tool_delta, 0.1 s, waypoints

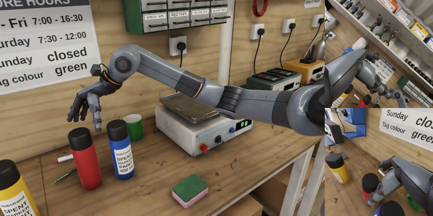R -247 297 540, -24 90 -36, -82 1 58, 96, tips 17 -13 122, 29 106 123, 6 107 125, -18 107 121. L -228 49 147, 34 -5 94, 89 34 -30, 96, tips 17 13 122, 29 -106 124, 6 -107 125, -18 -107 121. Camera 522, -3 44 90, 100 6 0

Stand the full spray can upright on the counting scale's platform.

R501501547500501500500 L500500500
